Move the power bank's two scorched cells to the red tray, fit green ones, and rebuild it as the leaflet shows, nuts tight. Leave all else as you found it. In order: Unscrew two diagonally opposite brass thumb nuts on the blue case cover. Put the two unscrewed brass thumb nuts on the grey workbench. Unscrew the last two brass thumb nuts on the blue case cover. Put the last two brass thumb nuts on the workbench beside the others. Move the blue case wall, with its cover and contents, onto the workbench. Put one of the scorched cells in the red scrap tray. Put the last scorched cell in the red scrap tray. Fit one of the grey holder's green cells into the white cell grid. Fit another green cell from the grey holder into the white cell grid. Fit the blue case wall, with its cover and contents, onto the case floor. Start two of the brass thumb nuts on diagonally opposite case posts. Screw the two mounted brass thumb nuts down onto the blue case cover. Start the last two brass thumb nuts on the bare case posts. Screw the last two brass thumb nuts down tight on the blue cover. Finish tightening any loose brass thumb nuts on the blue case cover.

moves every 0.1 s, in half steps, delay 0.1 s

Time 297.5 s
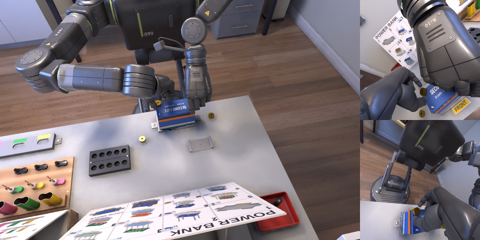C554 R477642370500600501528499596015t515526624i515568625m506544574r490540566l478539560e402604368 L505641364500600500494500600015t515474624i515432625m507456574r490460566l478461559e556545424

hold
L499498503500500500500
R501496502
Rt500501500 Lt500498500
R501498502500502500500t500505500i500497500 L500498500500502500500t500495500i500504500
R501498502500506500500 L500498500500506500500t500495500e517512493
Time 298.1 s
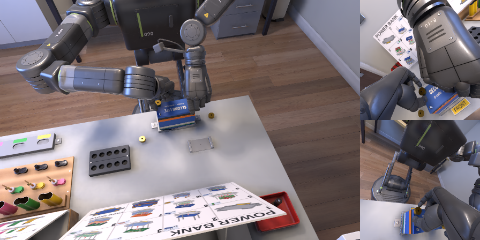C554 R477642369500600500528500596015t515526624i515568625m506544574r490540566l478539560e402604368 L505642364500600500493500600014t515474624i515432625m507456574r490460566l478461559e557546423

R501498502500508500500t500504500i500497500 L501498502500508500500t500495500i500504500e525518492
R501498502500508500500t500504500i500497500 L501498502500508500500t500501500i500504501e526520494
R499498503500508500500t500499500i500496500 L501500502500508500500i500504500e524520495
R499498503500512500500t500501500i499500500 L500500500500512500500t500497499i500501499e528522495
R499498503500524500500t501508498i501494498m500500499r500500499l501500499 L499498503500526500500t501489497i501507497m500500499r500500499l501500499e546534497
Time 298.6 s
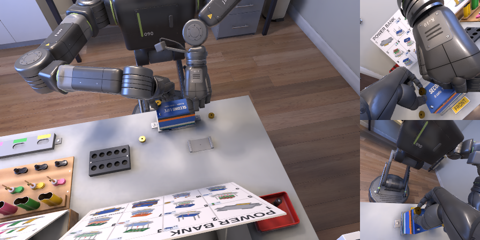C554 R477642369500600500534500594009t515530625i515565625m506544574r490540566l478539560e401604368 L505642364500600500499500600010t515472625i515437626m507456574r490460566l478461559e562550421

R499498503500540500500t501514496i502488496m500500497r500500497l501500497 L499498503500540500500t501483496i502513496m500500497r500500497l501500497e566550497
R501498502500554500500t501517494i502485495 L501498502498554501500t502481495i503516495e580568500
R501496502500566500500t502516495m500500497r500500497l501500497 L501498502498566501500t501483495m500500497r500500497l501500497
R501496502500570500500i502486495m500500497r500500497l501500497 L501498502501570502500i503516494m500500497r500500497
R499496503500568500500m500500497r500500497 L498498501500568500500m500500497l501499498e540548503
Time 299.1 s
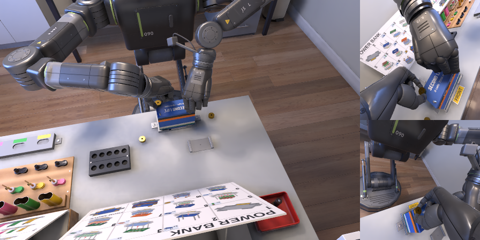C554 R477643369500600500567500574006t514533624i515563625m507544571r490540563l479539557e391604371 L505642364500600500538500592006t516468624i516438625m507456571r490460562l479461556e578562422

R499496503499568498500m500500497r500500497l500500498e451480524 L498498501498568501500m500500497r500499497l500500498e547578494
R500496500499570498500t503516495i502486496m500500497r500500497l500500498 L499498503498570501500e549598487
R500496500500570500500 L501498502500572500500m500500497r500499497l500500498
R501496502500572500500m500500497r500501498l500501498 L501498502500574500500
R501498502500574500500 L501498502500576500500m500500497r500499498l500499498
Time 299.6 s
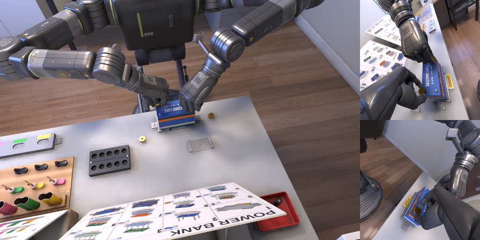C554 R477642369500600500598500520006t515532624i516562625m507544566r491540558l479539553e378599377 L505642364500600500585500553006t516468624i516439625m507456566r490459558l479460553e588581420

R499498503500574500500 L501498502500576500500
R501496502500574500500m500501498r499501499l500501499e499464509 L499498503500574500500e475538460
R501496502500576500500 L499498503498574501500m500499499r500499499l500499499
R501498502500576500500 L501498502498574501500
R501498502498574501500t503517494r500502499l500501500 L501498502500576500500e452516455
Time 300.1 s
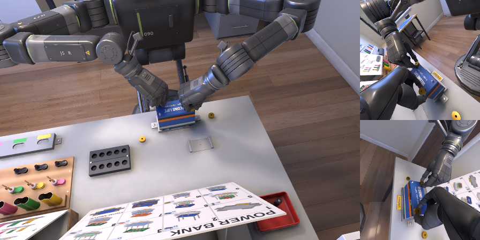C554 R477642370500600500589501455006t515532624i516562625m507545563r490541557l478541551e376590380 L505642364500600500599500489006t516468624i516439625m507455563r490458556l478459551e584593411

R500496500498574501500 L501498502499576498500
R500496500500576500500e563472479 L499498503499574498500
R501498502500576500500 L499498503500572500500
R501498502500574500500 L501498502500574500500e438498463
R500496500500574500500 L501498502499574498500e435484466
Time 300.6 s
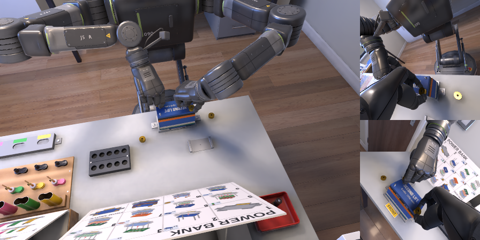C554 R477643370500600500542500409006t515532624i516562625m507545562r490543556l478542551e389584375 L505642364499600500570500429007t516468624i516439625m507455563r490458556l478459551e571597400

R500496500501576502500 L501498502499574498500
R501498502501576502500e582476491 L499498503499574498500
R501498502501574502500e581454504 L499498503499574498500e445484481
R501498502499568503500t505517495e573442516 L499498503499566498500e450468488
R499498503501554502500e555456514 L501496502499552498500e460464492
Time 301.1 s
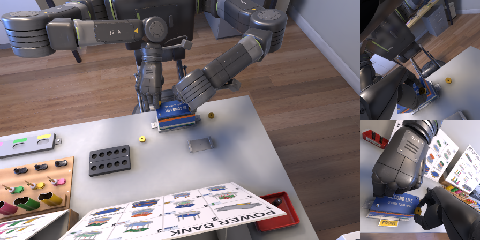C554 R477642370501600500477500403006t513532624i516562625m507545562r490543556l478542551e409576373 L504642364499600500510500401007t517468624i516439625m507455563r490458556l478459551e556594393

R499498503501536502500 L501498502500534500500
Le488490498
R500498500 L501498502500504500500
hold
hold
